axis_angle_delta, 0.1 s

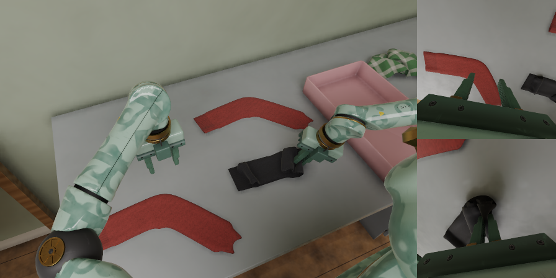R 491 -193 24, 23 25 -94, -63 -70 -34, 9. L 574 191 145, -1 0 -100, -2 -100 0, 52. Base. Camera 161 255 750, 56 -26 -78, -43 -90 -1

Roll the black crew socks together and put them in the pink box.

right position: 0.2 0.2 0.7; rotation: -0.75 0.64 0.19 5.7; gripper: 0.7
left position: 0.0 0.0 0.0
base: 0.0 0.0 0.0
